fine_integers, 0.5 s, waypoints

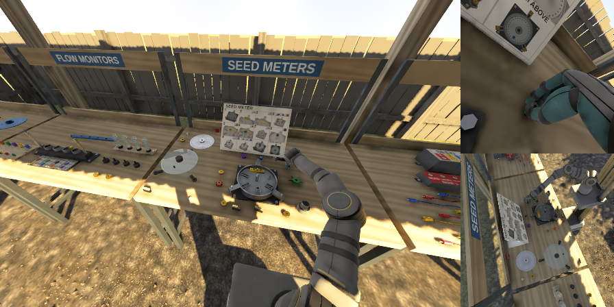R 704 -40 16, 5 -2 -100, 94 -34 6, 5, tips 13 30 104, 20 44 105, 5 50 106. Base. Head 11 41. Camera 23 174 669, 74 14 -66, 18 -98 0
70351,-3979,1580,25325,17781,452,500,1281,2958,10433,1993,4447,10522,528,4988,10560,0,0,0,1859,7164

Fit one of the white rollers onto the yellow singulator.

65118,8147,7602,24217,19226,512,0,1340,4186,10022,1812,3982,10328,497,4243,10231,-15,-5,1,1859,7164
